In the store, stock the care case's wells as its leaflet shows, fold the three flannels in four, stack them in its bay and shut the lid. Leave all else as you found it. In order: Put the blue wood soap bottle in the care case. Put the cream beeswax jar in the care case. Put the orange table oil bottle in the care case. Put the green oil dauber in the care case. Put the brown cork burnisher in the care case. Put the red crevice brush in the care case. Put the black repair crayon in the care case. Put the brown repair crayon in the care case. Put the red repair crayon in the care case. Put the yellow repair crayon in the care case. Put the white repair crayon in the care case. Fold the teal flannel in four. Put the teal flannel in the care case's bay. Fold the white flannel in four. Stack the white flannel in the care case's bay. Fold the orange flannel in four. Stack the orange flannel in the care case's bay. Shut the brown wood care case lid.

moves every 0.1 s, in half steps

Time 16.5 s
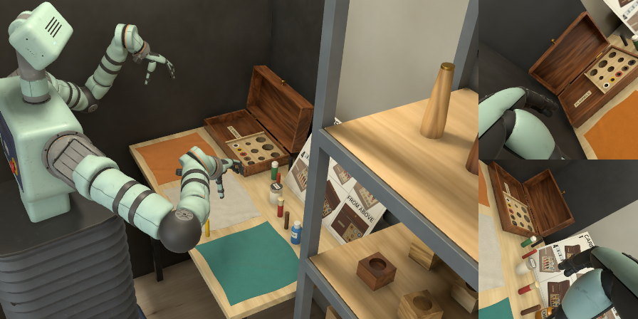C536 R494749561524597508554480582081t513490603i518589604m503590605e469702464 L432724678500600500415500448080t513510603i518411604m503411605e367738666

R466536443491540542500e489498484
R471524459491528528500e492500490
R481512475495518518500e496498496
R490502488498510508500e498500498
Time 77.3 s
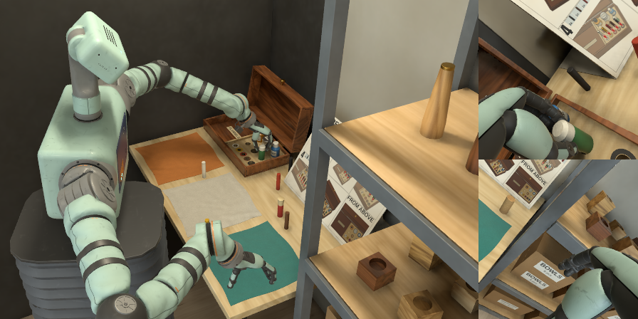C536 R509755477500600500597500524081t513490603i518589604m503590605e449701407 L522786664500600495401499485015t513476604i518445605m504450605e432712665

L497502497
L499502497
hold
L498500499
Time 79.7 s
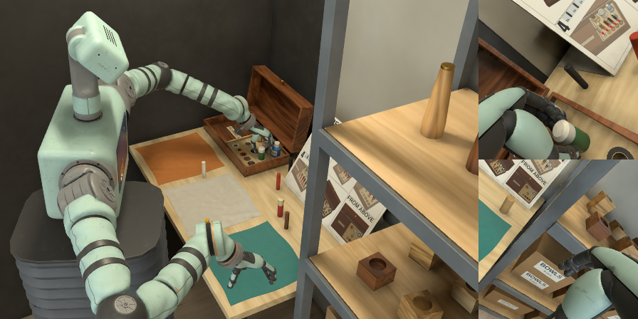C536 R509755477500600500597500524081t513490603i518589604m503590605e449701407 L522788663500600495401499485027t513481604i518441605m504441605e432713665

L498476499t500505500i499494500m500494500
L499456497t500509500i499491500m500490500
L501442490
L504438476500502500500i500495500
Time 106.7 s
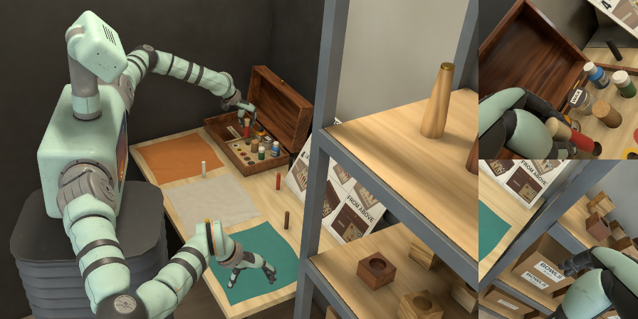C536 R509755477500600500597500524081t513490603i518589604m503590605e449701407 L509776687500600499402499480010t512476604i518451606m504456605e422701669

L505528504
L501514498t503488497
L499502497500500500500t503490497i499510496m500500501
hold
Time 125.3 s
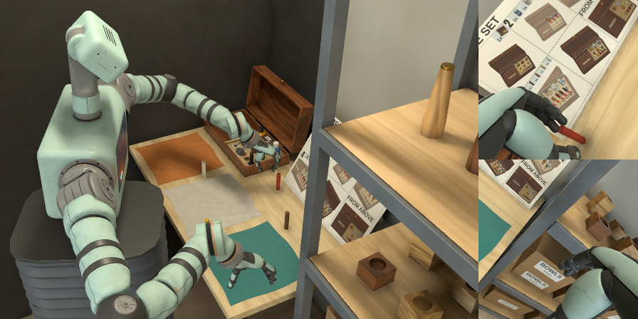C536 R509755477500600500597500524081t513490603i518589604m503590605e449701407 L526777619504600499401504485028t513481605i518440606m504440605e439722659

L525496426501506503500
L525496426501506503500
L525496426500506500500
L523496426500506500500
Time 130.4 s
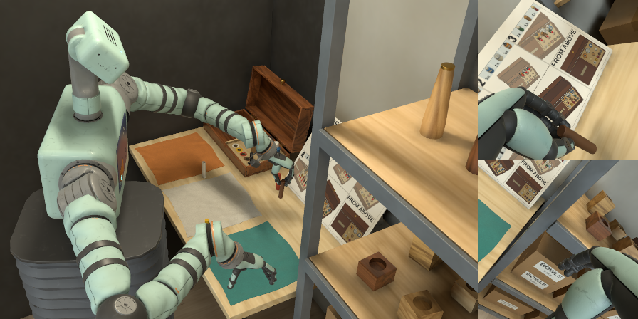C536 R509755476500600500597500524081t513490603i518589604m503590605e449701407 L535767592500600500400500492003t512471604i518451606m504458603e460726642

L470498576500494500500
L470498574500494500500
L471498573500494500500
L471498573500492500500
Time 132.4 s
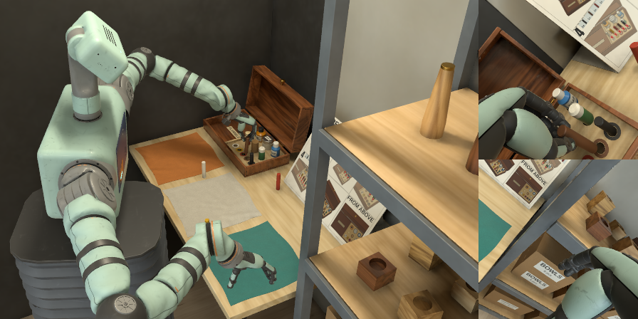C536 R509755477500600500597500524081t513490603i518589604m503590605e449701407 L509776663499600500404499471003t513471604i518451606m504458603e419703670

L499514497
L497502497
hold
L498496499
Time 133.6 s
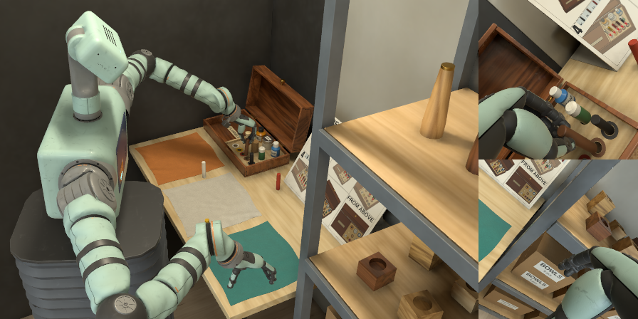C536 R509755477500600500597500524081t513490603i518589604m503590605e449701407 L509777663500600499404499471003t513471604i518451606m504458603e419704669

hold
hold
hold
L498500499501500498500t503491497i499512495
L498504499499500496500
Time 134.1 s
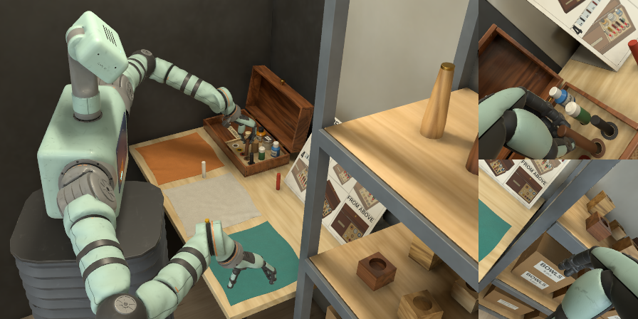C536 R509755477500600500597500524081t513490603i518589604m503590605e449701407 L509777662500600500404500471003t513471604i518451605m504458603e419705669

L498508499500500494500
L499508502501500492500
L497508501501500492500
L498506499
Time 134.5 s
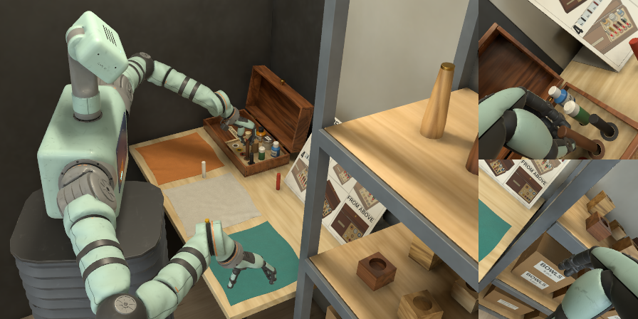C536 R509755477500600500597500524081t513490603i518589604m503590605e449701407 L509780663505600500404505471004t513472604i518451605m504458603e417707669

L498506499
L498504499
L498502499
L498502499
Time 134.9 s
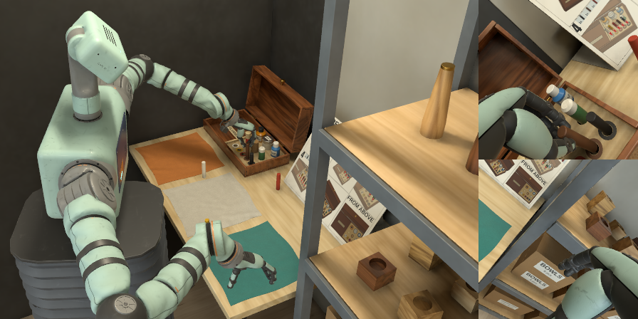C536 R509755477500600500597500524081t513490603i518589604m503590605e449701407 L509781663506600500404505471004t513472604i518451605m504458603e417709669

L498502499
L498502499
L498504499
L498504499
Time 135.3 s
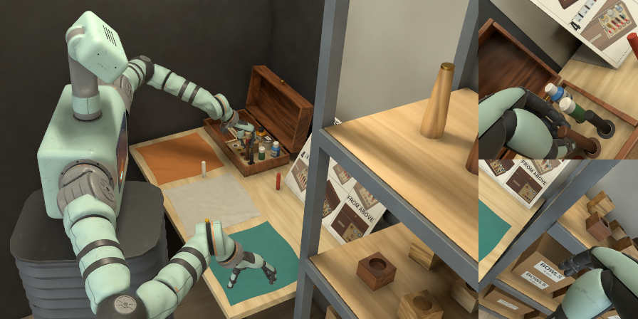C536 R509755477500600500597500524081t513490603i518589604m503590605e449701407 L509783663506600500404505471004t513472604i518451605m504458603e417710668

L498506499
L498506499
L498508499
L499508497
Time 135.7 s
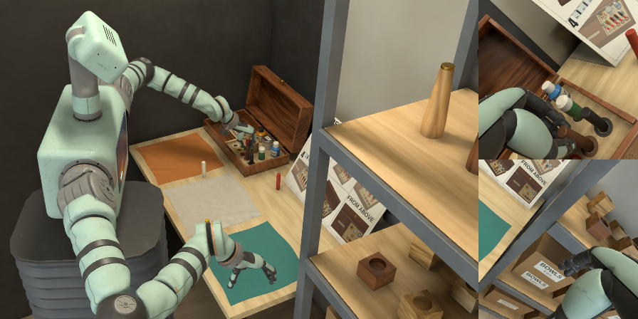C536 R509755477500600500597500524081t513490603i518589604m503590605e449701407 L509785663506600500404505471004t513472604i518451605m504458603e418711668

L498506499
L498504499
L498504499
L498502499
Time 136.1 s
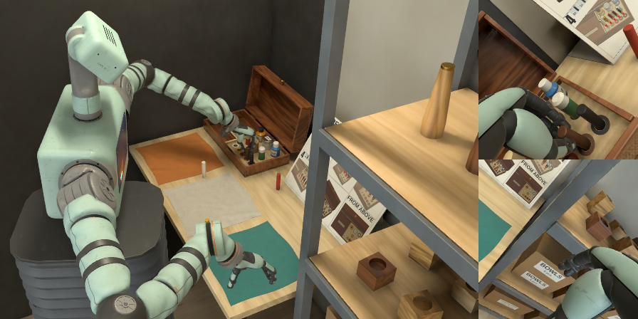C536 R509755477500600500597500524081t513490603i518589604m503590605e449701407 L509787663506600500404505471004t513472604i518451605m504458603e418713667

L498500499
L498502499
L499502497
L498500499
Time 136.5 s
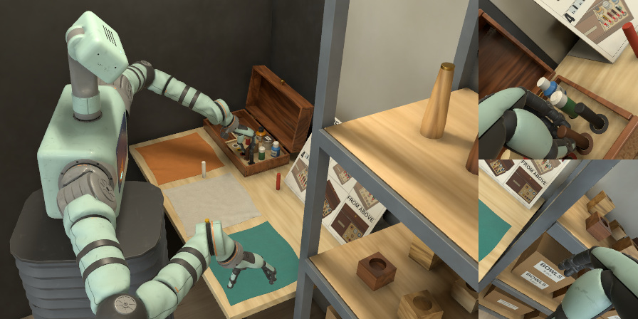C536 R509755477500600500597500524081t513490603i518589604m503590605e449701407 L509787663506600500404505471004t513472604i518451605m504458603e418714667

L498502499
hold
hold
L498498499t504489497i499510496
hold
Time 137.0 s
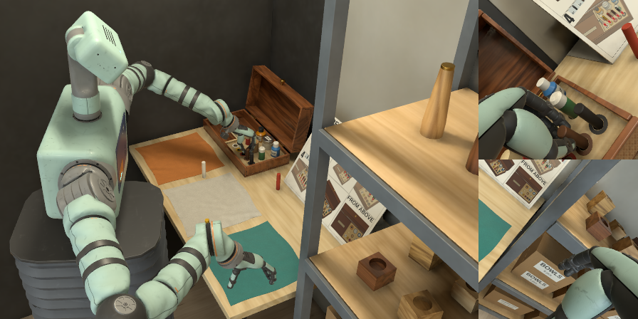C536 R509755477500600500597500524081t513490603i518589604m503590605e449701407 L509787663506600500404505471004t513472604i518451605m504458603e418714667

hold
hold
hold
L498496499
hold
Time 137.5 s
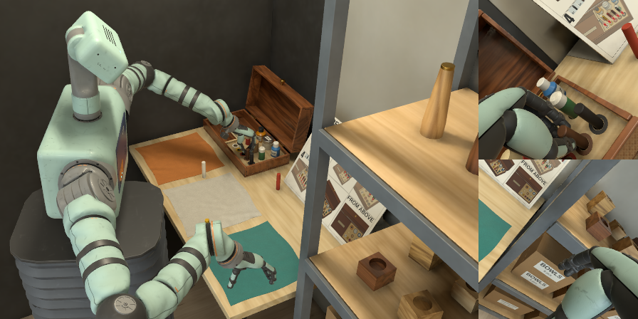C536 R509755477500600500597500524081t513490603i518589604m503590605e449701407 L509787663506600500404505471004t513471604i518451605m504458603e418714667

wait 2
L498498499t502494499i499507498
Lt500499500i500501500
Lt500501500i500499500m500499500
Lt500502500i500499500m500498500
Li500498499m500497500
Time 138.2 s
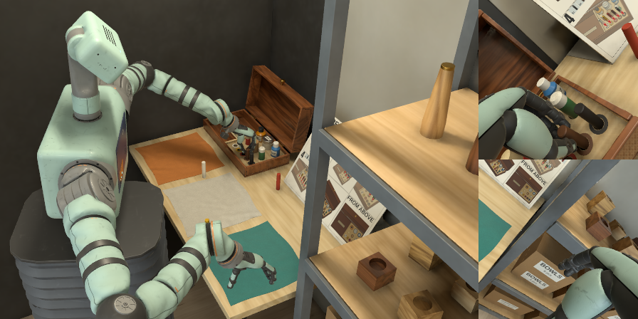C536 R509755477500600500597500524081t513490603i518589604m503590605e449701407 L509787663506600500404505471007t513473604i519449606m504458603e418714667

Lt500503499i500498499m500496500
Lt501503500i500496500m500496501
Lt500503500i500497500m500494501
Lt500501500m500493501
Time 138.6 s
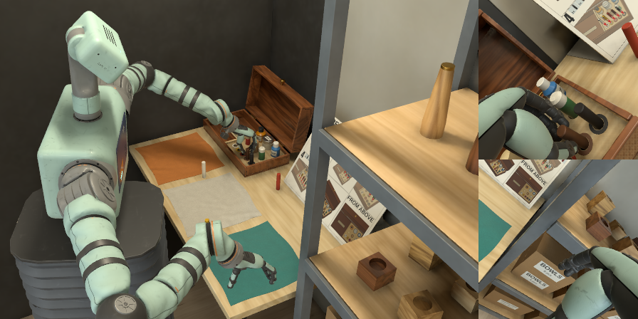C536 R509755477500600500597500524081t513490603i518589604m503590605e449701407 L509788663506600500404505471014t513476604i519446605m504453604e418714667

Li499499500m500493501
hold
hold
hold
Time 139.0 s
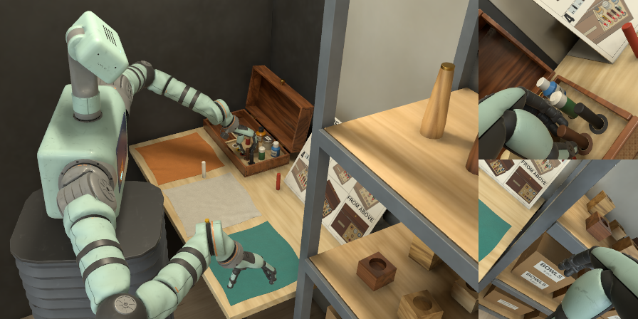C536 R509755477500600500597500524081t513490603i518589604m503590605e449701407 L509788663506600500404505471017t513476604i518445605m504446605e418714667

L498478499t500505500i500495500m500494500
L501460498
L510454484
L524456468499502502500
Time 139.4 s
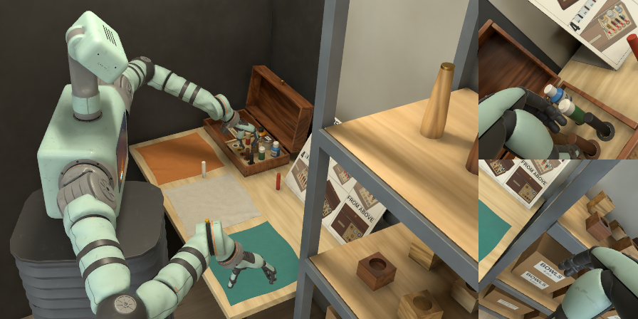C536 R509755477500600500597500524081t513490603i518589604m503590605e449701407 L510781661506600500404506471026t513480604i518441605m504441605e418710668

L538470450499504502500
L549488436499506502500
L552496433501506503500
L550496433501504503500
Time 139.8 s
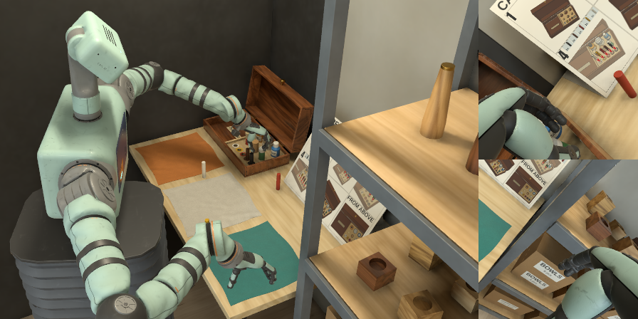C536 R509755477500600500597500524081t513490603i518589604m503590605e449701407 L520778649504600500403503475028t513481604i518440605m504440605e428715665

L550496433499504502500
L550496433499506504500
L550502433501506503500
L546512440501504503500
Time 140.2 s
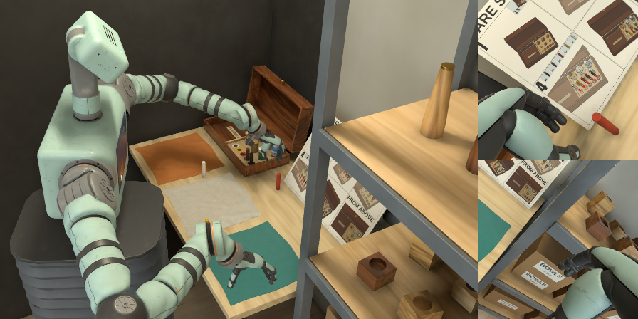C536 R509755477500600500597500524081t513490603i518589604m503590605e449701407 L532778634501600500402501478028t513481604i518440605m504440605e441722658

L530532462
L512548483500502500500
L499546496
L496534501
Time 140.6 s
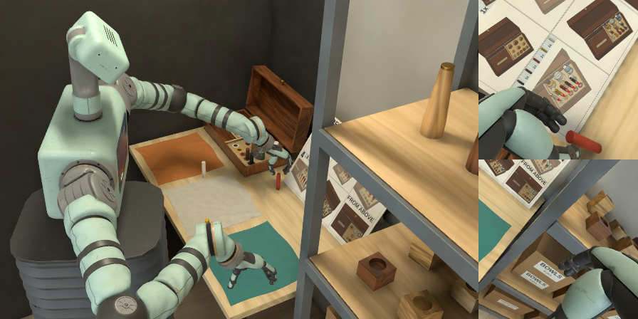C536 R509755477500600500597500524081t513490603i518589604m503590605e449701407 L536788629500600500402500480028t513481604i518440605m504440605e446728652

L497516501
L498502499
hold
hold
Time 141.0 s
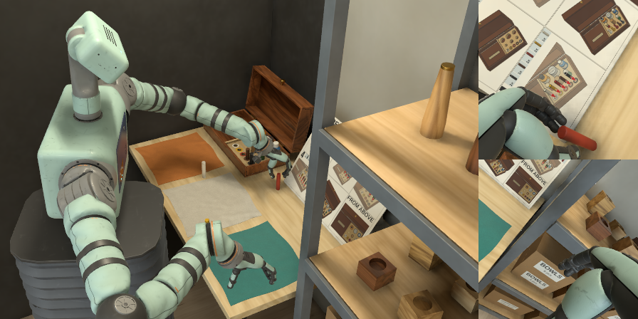C536 R509755477500600500597500524081t513490603i518589604m503590605e449701407 L536790629500600500402500480028t513481604i518440605m504440605e445730651

hold
L497496501t500498500i500502500m500502500
L497494501t500496500i500504500m500504500
hold
Lt500497500i500504500m500504500
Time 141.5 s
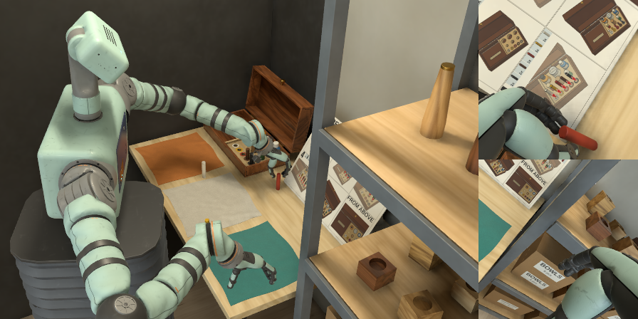C536 R509755477500600500597500524081t513490603i518589604m503590605e449701407 L536790629500600500402500480022t513478604i518443605m504443605e445729651

Lt500497500i500504500m500504500
Li500504500m500504500
Lt500497500i500504500m500504500
Li500504500m500504500
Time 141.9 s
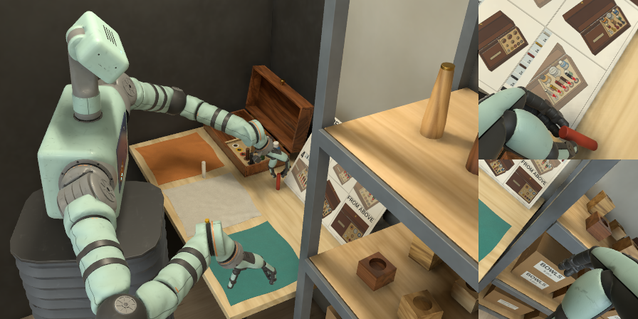C536 R509755477500600500597500524081t513490603i518589604m503590605e449701407 L536790629500600500402500480015t513475604i518448605m504448605e445729651

Lt499497500i500504500m500504500
Li500505500m500504500
Lt500499500i500503500m500504500
Lt500502501i500499500m500504501
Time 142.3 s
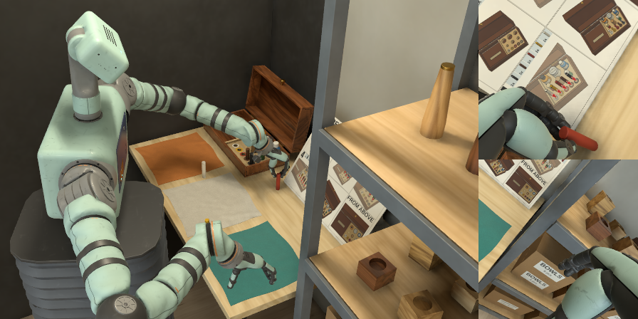C536 R509755477500600500597500524081t513490603i518589604m503590605e449701407 L536790629500600500402500480009t512474604i518451606m504452605e445729651

Lt500502500m500504500
Lm500505500
Lt501495499i500505499m500500499
Lt501490498i500508498m500500499
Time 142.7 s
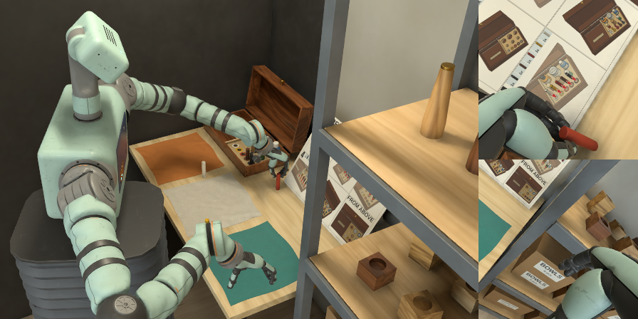C536 R509755477500600500597500524081t513490603i518589604m503590605e449701407 L536790629500600500402500480008t512475604i518450605m504457605e445729651

Lt500495500i500505500m500501500
Lt500498499i500502499
Lt501494498i499505497m500503499
Lt502489496i499508496m500503498
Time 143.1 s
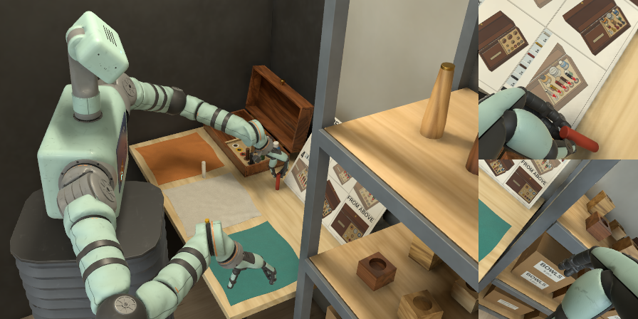C536 R509755477500600500597500524081t513490603i518589604m503590605e449701407 L536790629500600500402500480005t512473604i518452605m504458605e445729651

Li499507497
Lt502489497i499508497m500502499
Lt502490497
hold
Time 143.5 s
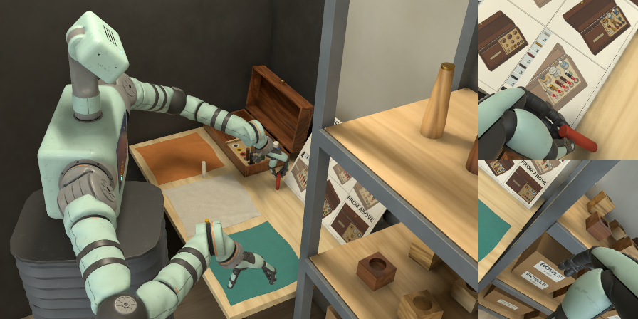C536 R509755477500600500597500524081t513490603i518589604m503590605e449701407 L536790629500600500402500480002t512471604i517452605m504461603e445730651

hold
L497480501
L497460501
L498444499
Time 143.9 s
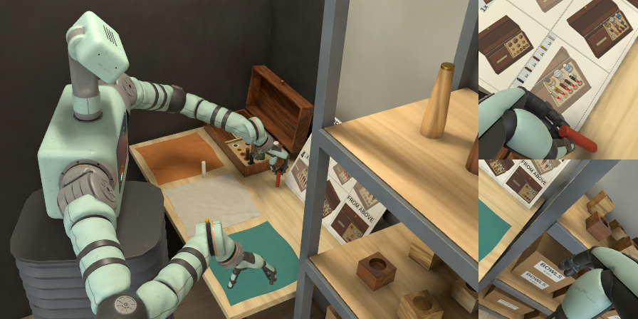C536 R509755477500600500597500524081t513490603i518589604m503590605e449701407 L536786629500600500402500480002t512471604i517452605m504461603e445728652

L498432499
L496428501
L491430508
L478448528501498498500e480462529
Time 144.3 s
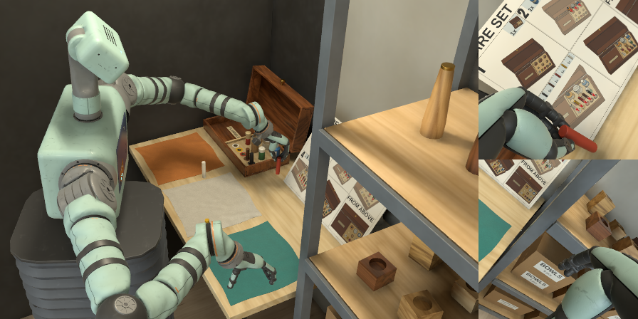C536 R509755477500600500597500524081t513490603i518589604m503590605e449701407 L535771630500600500402500480002t512471604i517452605m504461603e445721657

L460472548
L453488558499498497500
L452496560
L452498560501498498500
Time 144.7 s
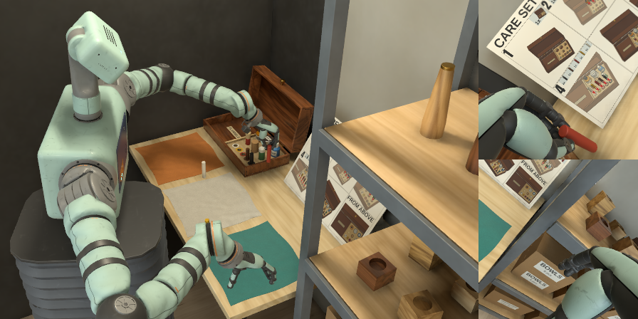C536 R509755477500600500597500524081t513490603i518589604m503590605e449701407 L526768641502600500402502478002t512471604i517452605m504461603e434713664

L451498557501498498500
L451498557499496497500
L453498558
L453498558501498498500
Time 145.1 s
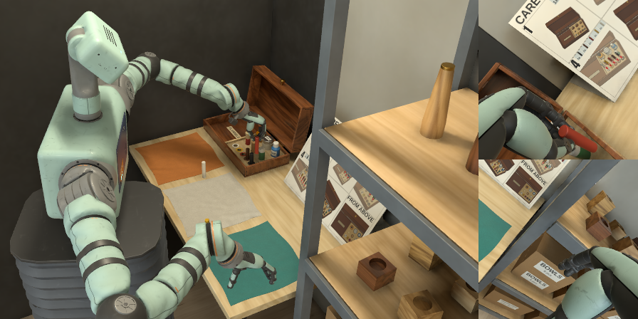C536 R509755477500600500597500524081t513490603i518589604m503590605e449701407 L516768654504600499403504476002t512471604i517452605m504461603e422705669

L451498557501498498500
L451498557501498498500
L456504555501498498500
L473522537
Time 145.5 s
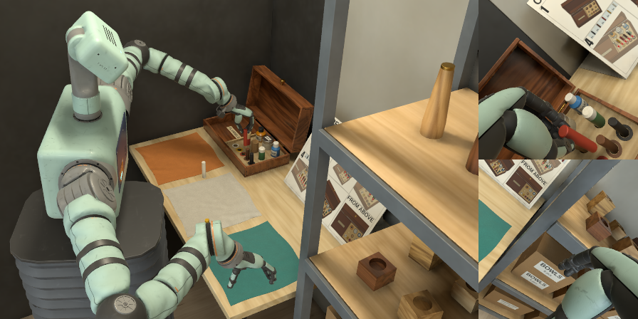C536 R509755477500600500597500524081t513490603i518589604m503590605e449701407 L506769667506600500403506475002t512471604i517452605m504461603e414696671

L487538519500498500500
L496538507
L499530502
L501516498
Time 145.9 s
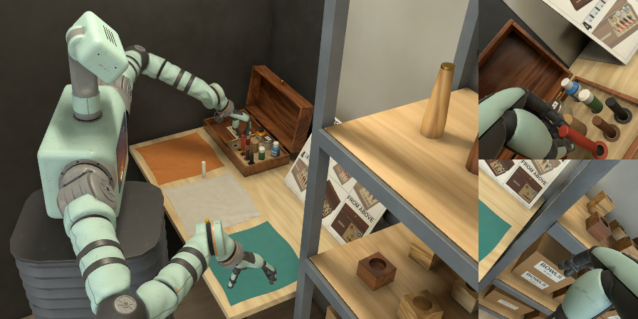C536 R509755477500600500597500524081t513490603i518589604m503590605e449701407 L505777670506600499404506474002t512471604i517452605m504461603e414701670

hold
hold
L496496499
hold
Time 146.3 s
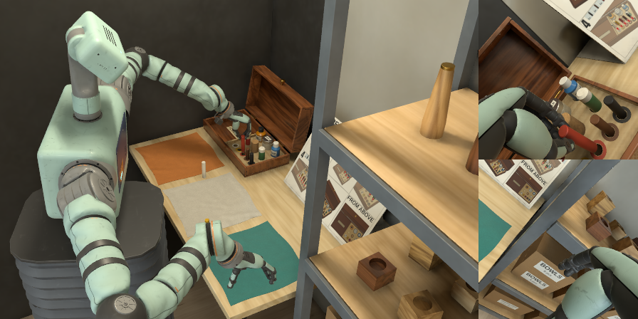C536 R509755477500600500597500524081t513490603i518589604m503590605e449701407 L505778670506600500404506474002t512471604i517452605m504461603e414702670

hold
hold
L500500500498500499500
L502504501496500501500
L501506503495500502500
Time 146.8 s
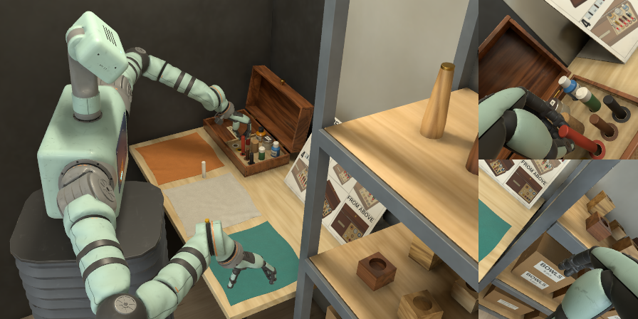C536 R509755477500600500597500524081t513490603i518589604m503590605e449701407 L505779670506600498404505474002t512471604i517452605m504461603e414703670

L501506503t503491498i500509497
L500506500497500501500
L500502500
L498500499t503490497i499510496m500501500
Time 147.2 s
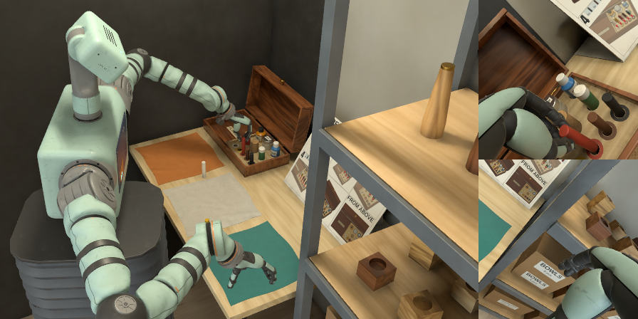C536 R509755477500600500597500524081t513490603i518589604m503590605e449701407 L505780670504600496404503474002t512471604i518452605m504461603e415704670

L498502499
L498502499
L499502497
L499502497
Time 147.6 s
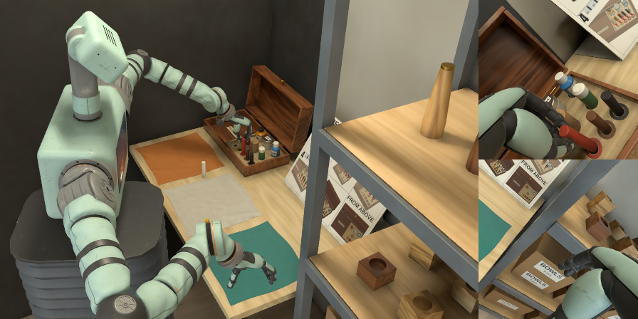C536 R509755477500600500597500524081t513490603i518589604m503590605e449701407 L505782670504600496404503474001t512471604i517452605m504462603e415705670

L498502499
L498504499
L498506499
L498506499
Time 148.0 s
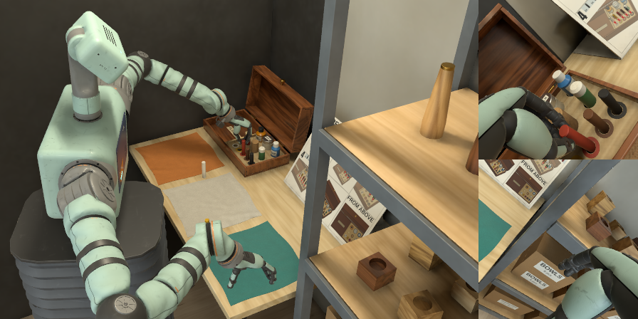C536 R509755477500600500597500524081t513490603i518589604m503590605e449701407 L505783670504600496404503474001t512471604i517452605m504462603e415706669

L498506499
L498508499
L498508499
L498506499
